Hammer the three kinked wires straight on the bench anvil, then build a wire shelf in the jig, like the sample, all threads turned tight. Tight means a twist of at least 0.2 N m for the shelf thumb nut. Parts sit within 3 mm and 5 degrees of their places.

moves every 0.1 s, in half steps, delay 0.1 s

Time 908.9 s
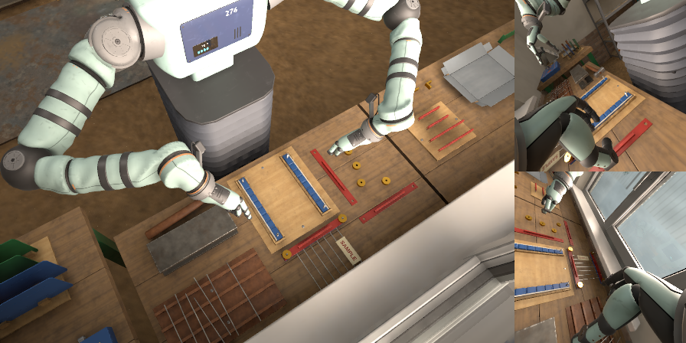C565 R481693316500600500592500460060t513490603i513589604m505537562e385650323 L558719369497598520588493547019t514483591i514439592m505464562e591660440

L530508456489508499500
L540512442486510499500
L544514436485510498500
L546514434485510498500
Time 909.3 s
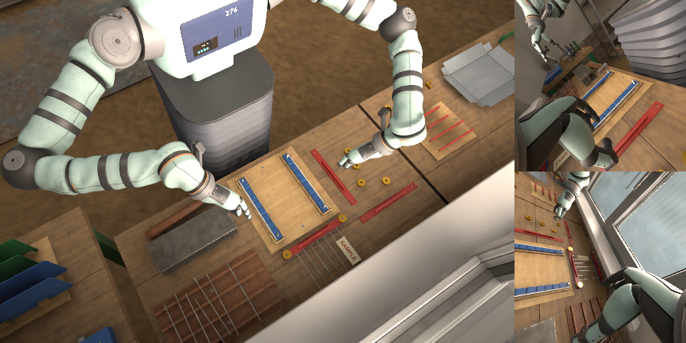C565 R481693316500600500592500460061t513490603i513589604m505537562e385650323 L565722359498599512591497542019t514483591i514439592m505464562e588663433

L546514437486510496500
L541512444486510496500
L530508456487508498500
L520504471492506497500
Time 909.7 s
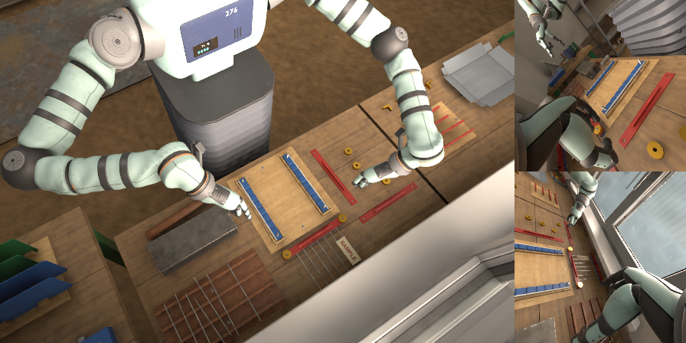C565 R481693316500600500592500460061t513490603i513589604m505537562e385650323 L575726345499600503594500535019t514483591i514439592m505464562e582666420

L511500485
L503498497499500499500
hold
hold
